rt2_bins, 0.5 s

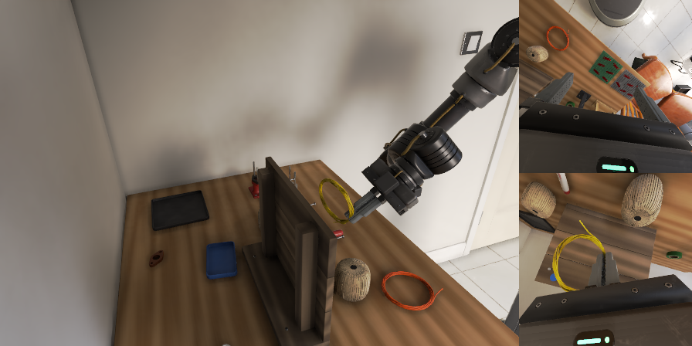R 510 -376 176, 64 -42 -64, 17 89 -42, 3. L 457 -12 378, 0 0 -100, 0 100 0, 110. Base. Camera 1033 -63 597, -58 -67 -47, -74 67 -5

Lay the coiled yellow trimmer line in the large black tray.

0 90 60 121 78 174 144 254 128 128 128 128 128 128 0 128 128 128
